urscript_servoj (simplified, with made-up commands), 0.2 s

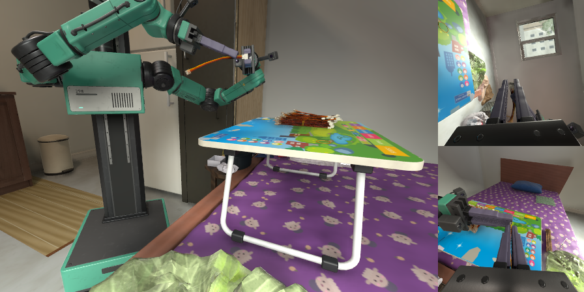R joints 88 -17 -59 64 -125 53 18, 442 347 942, 45 80 -39, 87 -49 0, 2. L joints -41 57 62 105 -46 50 27, 451 384 937, 88 -48 -9, 4 -11 99, 12. Torso joints 494. Camera 962 119 835, -91 33 -23, 34 94 0
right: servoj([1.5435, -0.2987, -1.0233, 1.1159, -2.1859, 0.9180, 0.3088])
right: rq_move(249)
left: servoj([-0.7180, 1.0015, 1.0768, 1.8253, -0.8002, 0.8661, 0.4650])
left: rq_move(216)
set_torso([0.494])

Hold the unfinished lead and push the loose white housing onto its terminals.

right: servoj([1.5439, -0.2979, -1.0239, 1.1157, -2.1959, 0.9110, 0.3161])
right: rq_move(255)
left: servoj([-0.6953, 0.9885, 1.0402, 1.8291, -0.7831, 0.8453, 0.4339])
left: rq_move(255)
